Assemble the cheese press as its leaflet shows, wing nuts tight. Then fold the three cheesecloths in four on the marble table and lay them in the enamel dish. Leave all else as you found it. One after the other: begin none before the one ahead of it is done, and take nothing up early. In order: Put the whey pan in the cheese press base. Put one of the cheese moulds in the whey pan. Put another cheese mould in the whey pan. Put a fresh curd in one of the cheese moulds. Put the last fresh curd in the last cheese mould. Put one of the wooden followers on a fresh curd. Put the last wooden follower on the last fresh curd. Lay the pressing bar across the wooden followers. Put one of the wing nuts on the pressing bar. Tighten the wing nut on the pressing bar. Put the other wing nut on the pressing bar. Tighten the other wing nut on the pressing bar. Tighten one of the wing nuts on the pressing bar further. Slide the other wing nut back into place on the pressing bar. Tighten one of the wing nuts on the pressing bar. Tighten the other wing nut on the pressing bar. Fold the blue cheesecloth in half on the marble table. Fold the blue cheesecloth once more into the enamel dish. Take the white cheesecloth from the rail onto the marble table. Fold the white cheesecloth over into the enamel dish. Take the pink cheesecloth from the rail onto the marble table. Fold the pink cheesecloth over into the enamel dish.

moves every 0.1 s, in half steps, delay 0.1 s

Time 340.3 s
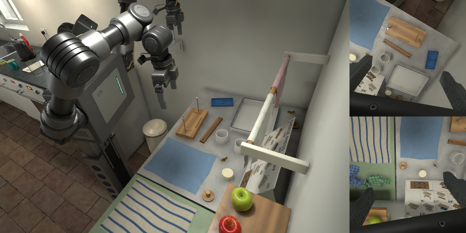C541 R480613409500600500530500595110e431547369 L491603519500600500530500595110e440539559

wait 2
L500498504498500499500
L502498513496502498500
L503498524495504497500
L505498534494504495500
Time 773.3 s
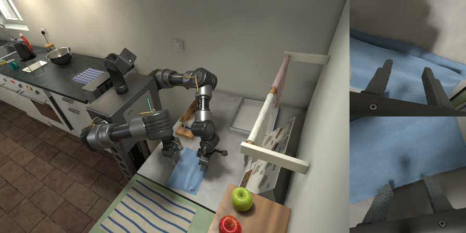C541 R470739433516598489450498413052e467631395 L505739418482598511460503409049e517638466

R500504513499486497500 L496502491499510502500
hold
hold
hold
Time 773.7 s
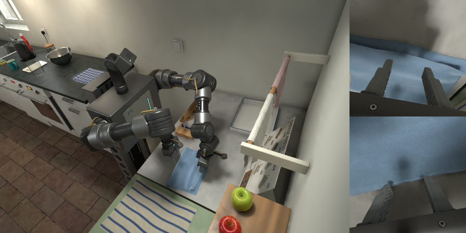C541 R470739434517598489456498410052e468631397 L504739417482598512456502410049e515638465

hold
R500504500 L499504502
R501510498e503502506 L497510501e505514503
R502518496498498499500e506512505 L496520503
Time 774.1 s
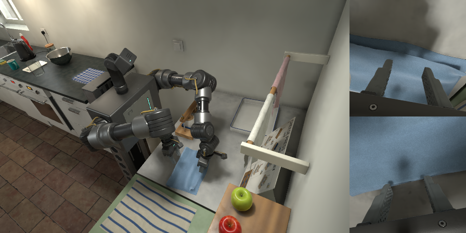C541 R470740434517598489455498411052e468632397 L504740417482598511456502410049e516639465

R505526496e509522505 L497528505500498500503
R506534497 L495536506
R507536495500498500500 L495538506
R505534496 L495534504
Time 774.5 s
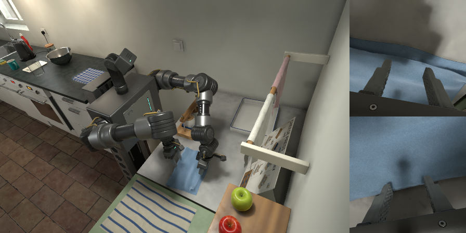C541 R471746433518598489457498410052e470638397 L503747418482598511456502410052e517644465

R502530496 L496530503e507528499
R503524499 L497524501e507528499
R502520501e505532491 L499520502500498500500e508528497
R502516501e505534487 L500516500e504518500
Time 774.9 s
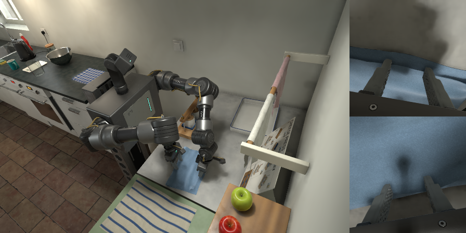C541 R471751433518598489457498410051e471642397 L503751418482598511456502410052e518648464

R501514498e503532486 L499514502e503514499
R501510498e502520492 L500510500
R499508497
hold
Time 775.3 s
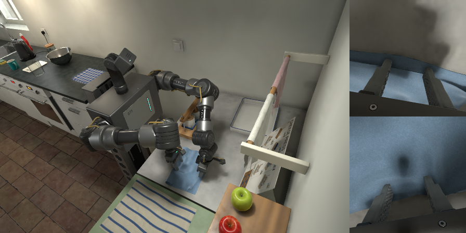C541 R472753433518598489457498410051e472647394 L503753418482598510457502410052e519651465

R501508498499500502500 L500510500
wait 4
R499508497499500502495 L500510500503500499494
hold
hold
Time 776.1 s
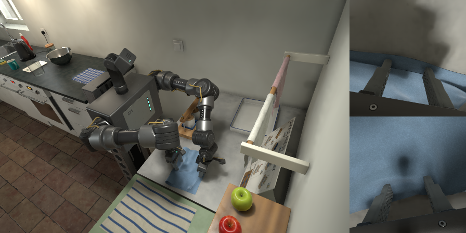C541 R472753433518598489457498410051e472647394 L503753418482598510457501410051e519651465

hold
R499508497499500502497
hold
hold
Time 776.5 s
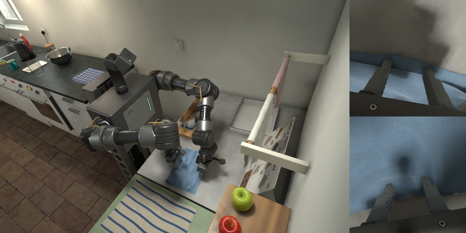C541 R472753433518598490457499410044e472648394 L503753418482598510457501410048e519651465

L501510503
R500508496497500501496 L501510503503500499495
hold
L501510503503500499497
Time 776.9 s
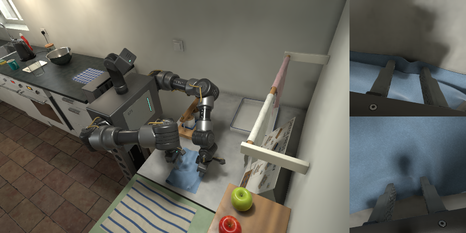C541 R471753433518598490457498410040e472648394 L502753418482598510457501410041e519651465

hold
R500508496499500502494 L501510503503500499496
hold
R500508496499500502497
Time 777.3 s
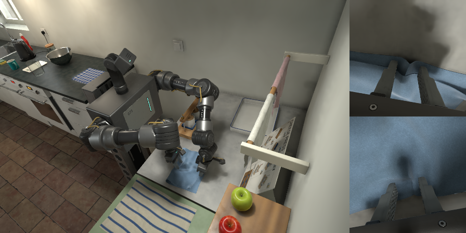C541 R471753433518598490457499410035e472648394 L502753418482598510457501410034e519651465

hold
R502508496499500502495 L501510503504500500494
hold
L501510503503500499497
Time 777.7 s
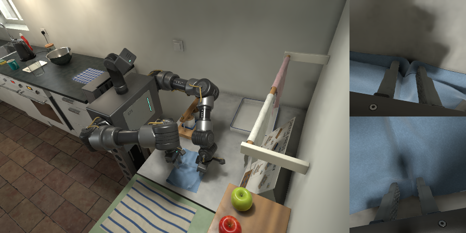C541 R471753433518598490457498410029e471648394 L502753418482598510457501410028e519651465

hold
R501508498497500501493 L503510504502500501496
hold
hold
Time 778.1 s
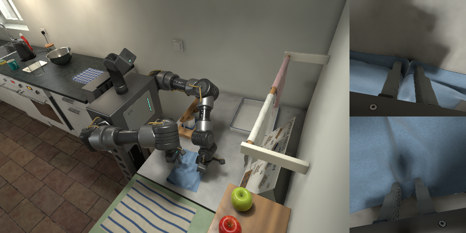C541 R471753433518598489457498410023e472648394 L502753418482598510457502410022e519651465

hold
R501508498500500500494 L501510503503500499494
hold
R501508498
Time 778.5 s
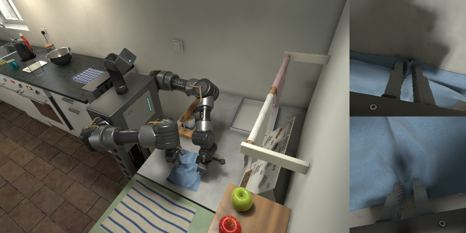C541 R471753433518598489457498410018e472647395 L502753418482598510457502410016e519651465

hold
R501508498499500502493 L501510503502500501494
hold
hold
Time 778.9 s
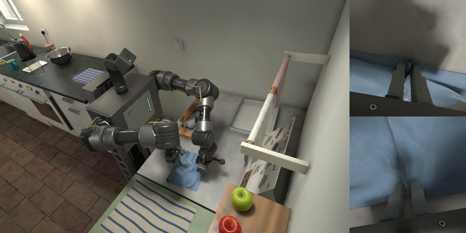C541 R471753433518598489457497410012e472647395 L502753418482598510457502410011e519651465

hold
R501508498502500501494 L503510504503500499495
R501508498502500501494 L503510504503500499495
hold
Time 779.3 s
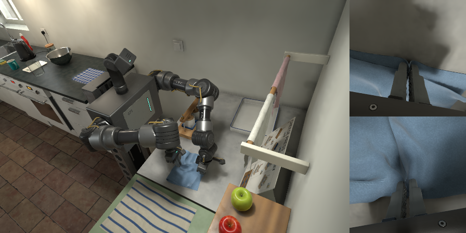C541 R471753433517598489457497410003e472647395 L502753418482598511457502410005e519651465

hold
hold
L502510501500500500490
hold
hold
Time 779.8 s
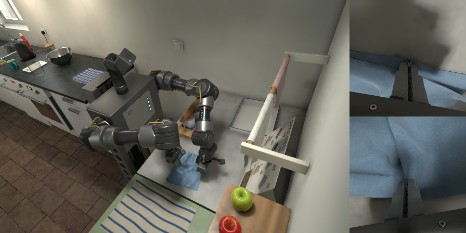C541 R472753433517598489457498410003e472647394 L502753418482598510457502410003e519651465

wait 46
R501504498 L502506501
R501502498 L502502501
R501494498 L503496499
R499486497 L503488499
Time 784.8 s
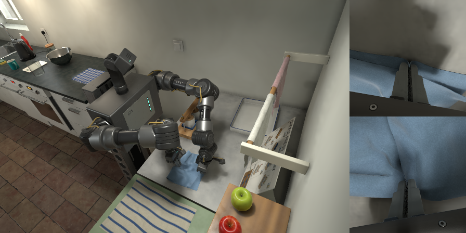C541 R472753433517598489457498410003e472647394 L502753418482598511457502410003e519651465

R500476500 L500476500
R500466500 L500466500
R500458500 L500458500
R500452500 L500452500
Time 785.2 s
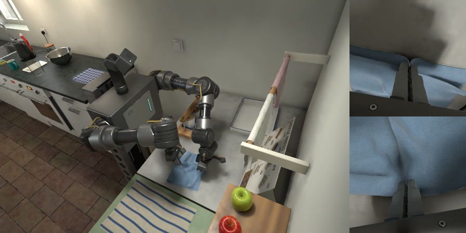C541 R472747433517598489457498410003e470641393 L503748418482598511457502410003e519646466

R500450500 L500448500
R500448500 L500446500
R500446500 L499444502
R500446500 L500446500
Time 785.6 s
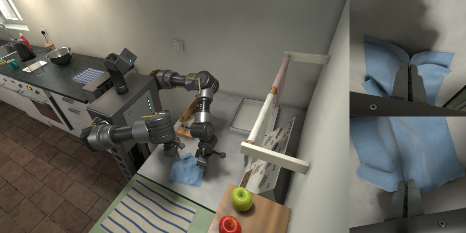C541 R472737433517598489457498410003e466631392 L503737418482598511457502410003e519639468

R500446500 L500446500
R500448500e474448498 L500446500
R500452500 L498450499
R500458500 L500458500
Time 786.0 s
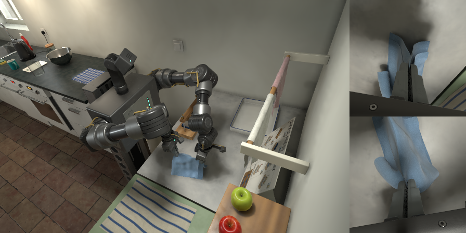C541 R472726433517598489457498410003e461621391 L503726418482598511457502410003e517631470

R497472501500500500500 L499472502
R500482500 L500482500
R500492500 L500492500
hold
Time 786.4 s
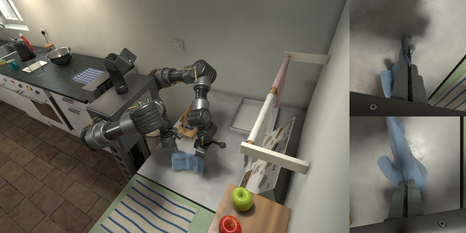C541 R472720433517598489457498410003e459618390 L503721418482598511457502410003e517629471

L500500500
R500500500
hold
hold
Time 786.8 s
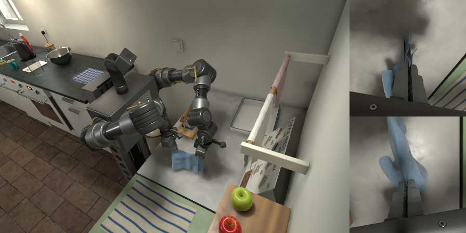C541 R472720433517598489457498410003e459618390 L503720418482598511457502410003e517629471

hold
hold
hold
hold
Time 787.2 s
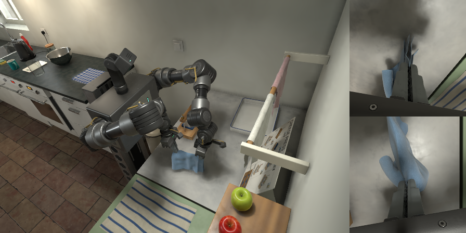C541 R472720433517598489457498410003e459618390 L503720418482598511457502410003e517629471

hold
hold
hold
hold
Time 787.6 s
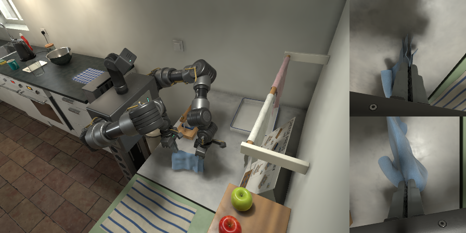C541 R472720433517598489457498410003e459618390 L503720418482598511457502410003e517629471

hold
hold
hold
hold
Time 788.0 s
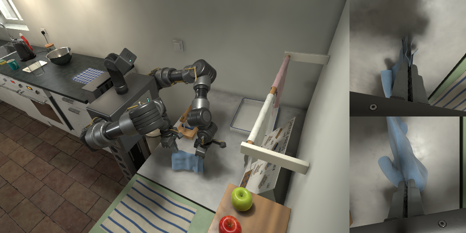C541 R472720433517598489457498410003e459618390 L503720418482598511457502410003e517629471

hold
hold
hold
hold
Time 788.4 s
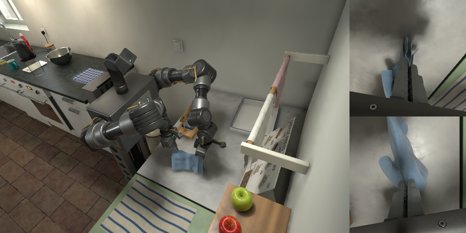C541 R472720433517598489457498410003e459618390 L503720418482598511457502410003e517629471

R504500505 L504498505
R512500511 L512498511
R524498524 L524498524
R534498534 L534500534
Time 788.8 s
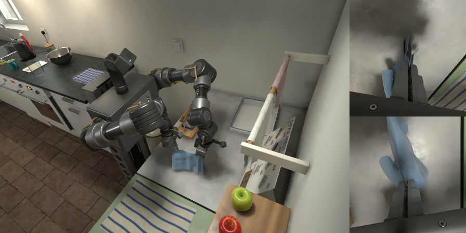C541 R473720433517598489457498410003e459618391 L504720419482598511457502410003e517628472

R543498543501500498500 L544498541e523488537
R548498546 L548498546e523488542
R552498548 L550496547e526488545
R552498548 L552498548499500502500e528494546
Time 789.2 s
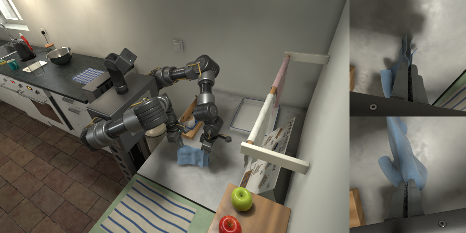C541 R482720442518598490457498410003e463620400 L513720428482598510457502410003e523626481

R551496549503500499500 L554496549
R551498549 L553498550
R548498546 L548498546
R544502541501500498500 L544502541500500500500
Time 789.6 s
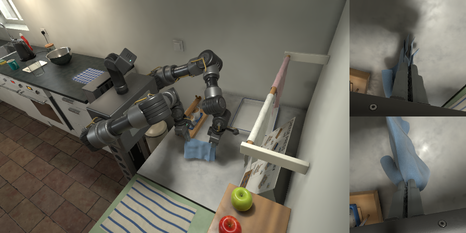C541 R492719452518598491457499410003e466622408 L524719437481598510457501410003e528625490

R534506534 L535506532
R525512522 L525512522
R510518507 L510518507
R498522495504500497500 L499522493501500498500
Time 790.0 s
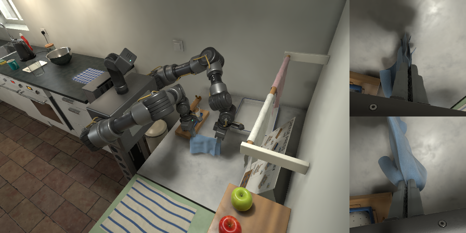C541 R499721458518598491457499410003e468625414 L530721443481598509457500410003e531627494

R491526484 L491526484504500497500
R487528477506498497500 L487528477504502497500
R484528475e502512467 L484528475504502497500
R482528475505500498500e501512464 L484528475504500497500
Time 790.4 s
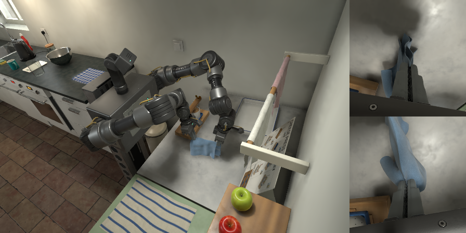C541 R497727455520598494458503409003e469628408 L528726440482598511457503410003e530630488

R484526475505500498500 L484526474506500497500
R483526473505500498500 L483528473
R483526473504500497500 L481526472504502497500
R484526471504500497500 L483526473504500497500
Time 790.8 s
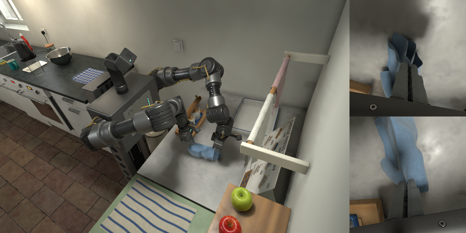C541 R494732450521598497458506410003e469631401 L525732435484598515457506410003e527635480

R482526475504498497500 L483524473504500497500
R481524472504498497500 L483526473504500497500
R481526472503500499500 L481526472504500497500
R481526472504500500500 L483526473504500497500
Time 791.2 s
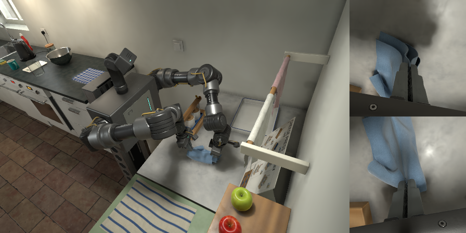C541 R490737444523597499459509409003e468635394 L522737429485597517457509410003e523639472

R483526473505500498500 L483524473
R483524473 L483524473503502499500e478534464
R483524473504500497500 L481524472504502497500
R483524473 L481526472505500498500
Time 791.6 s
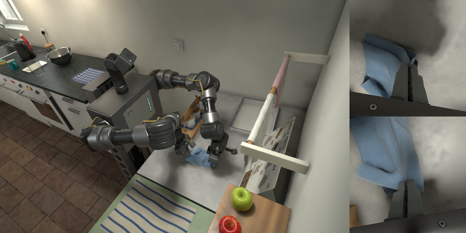C541 R487742439524597502458512410003e467640386 L518742424486597519456512411003e518645465

R483524473503500499500 L483526473504500497500e474542464
R482524475503500499500 L483526473504500497500
R482524475504498497500 L484522475504500497500
R485520476504498497500e488516467 L485518476
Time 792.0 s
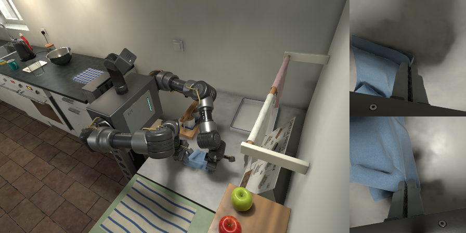C541 R483747434525597504459514410003e466644381 L515747419487597522456514411003e514651460

R486514479503500499500 L486514479503502499500
R489510483503500499500 L489510483
R492508489 L492508489501500498500
R496506491 L497506494
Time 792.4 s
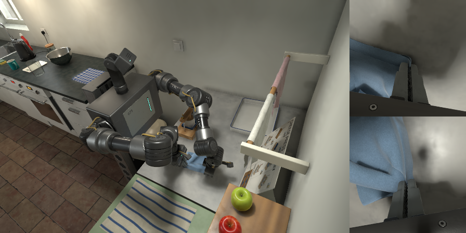C541 R481750429526596507460517410003e463647374 L512750414488596524456516412003e508655454

hold
L498500499
L498500499502500501500
L500500500
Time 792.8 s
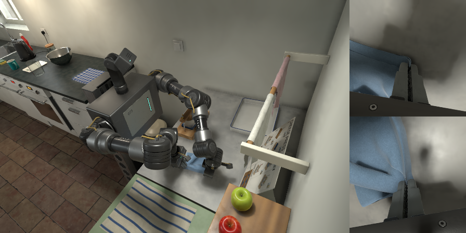C541 R480750429526596507460517410003e463647374 L512751414489596524456517412003e507656453

hold
hold
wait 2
R500502500500500500503
hold
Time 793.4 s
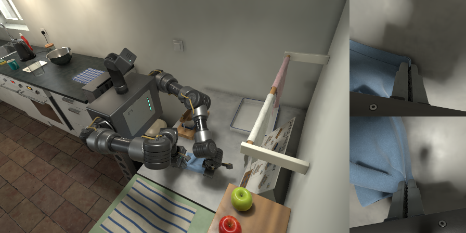C541 R480750429526596507460517410003e463647374 L512751414488596525456517412003e506656453

R499502502500500500509
hold
R499500502500500500511
R498496499
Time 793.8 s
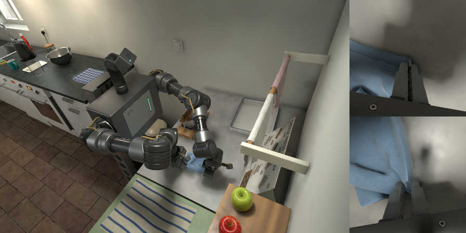C541 R480751429526596507460517410019e463648374 L512751414488596525456517412003e506656453

R498494499499500502508
R498486499
R496478498496502503507
R496468495495502502500
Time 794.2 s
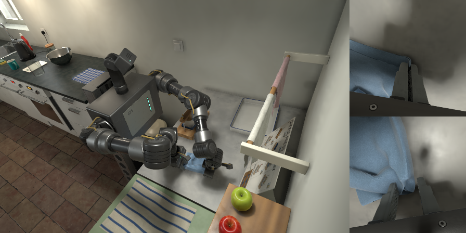C541 R480749428525597506460517410037e463645374 L512751414488596525456517412003e506656453

R494464495494500503504
R494464495495500502500
R494468495495500502500
R496478495496500503500
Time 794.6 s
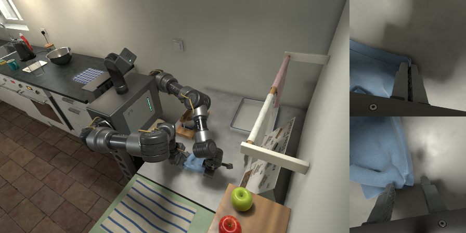C541 R479743427524597503459513410042e462639376 L512751414488596525456517412003e506656453

R498484499
R498492499499500502500
R498498499498500499503
hold
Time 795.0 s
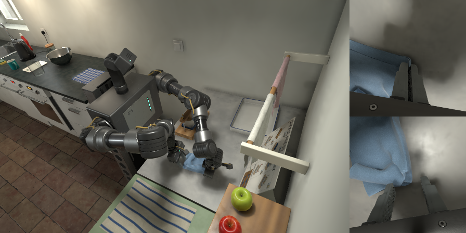C541 R478739427523597501459511410042e461635377 L512751414488596525456517412003e506656453

R499500502500500500500
hold
hold
hold
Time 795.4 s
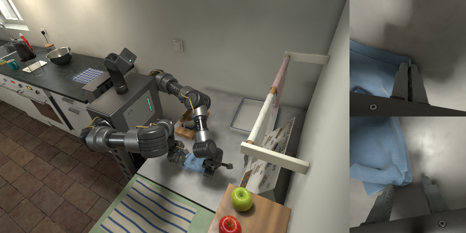C541 R478739427523597501459511410045e461635377 L512751414488596525456517412003e506656453

R502500501500496500500
R504498505498492499503
R507498508497484501500
R509496514496476500507
R509496516496470500500
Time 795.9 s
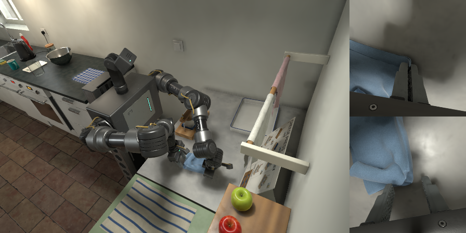C541 R479739428523597501466509406052e462635378 L512751414488596525456517412003e506656453

R513494518495466497503e503492515
R513494518495464497500
R512494520495462497504
R514494521495462497500
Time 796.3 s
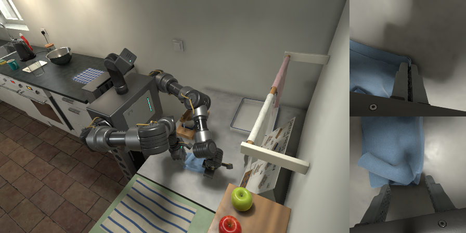C541 R481738432524597503489506401059e462634380 L512751414488596525456517412003e507656453

R515496519496464495504
R515496519496464495500
R512496520496464495500
R513496518496462495500
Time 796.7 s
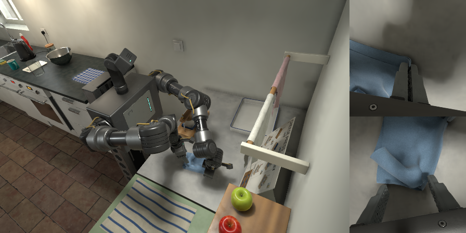C541 R484737435525597506515502401063e463634382 L512751414488596525456517412003e507656453

R514498516496462495500
R515502515496464495500
R515506515496464495503
R516508513496464495500e504508502
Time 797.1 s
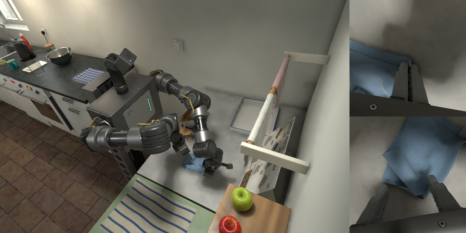C541 R487737438526596509537499407063e464635382 L512751414488596525456517412003e507656453

R516508513497464494500e503510499
R516508513497464494500e502510496
R516508513497464494500e503512495
R515508510497464494500e502512496
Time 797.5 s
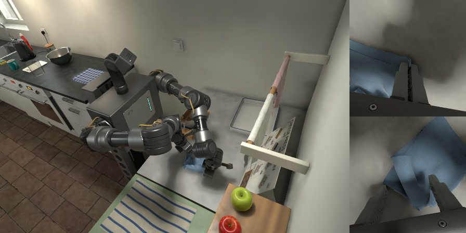C541 R490739441527595514562494422066e464638382 L512751414488596525456517412003e507656453

R516508513499466493500e501514494
R516510513499466493500
R514508512499466493500
R512508511499468493500
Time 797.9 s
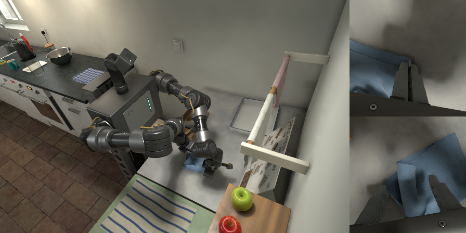C541 R494740444527594519579489439066e465641380 L512751414488596525456517412003e507656453

R511506510498472495500
R510504507500480496500
R506502505501486498500
hold
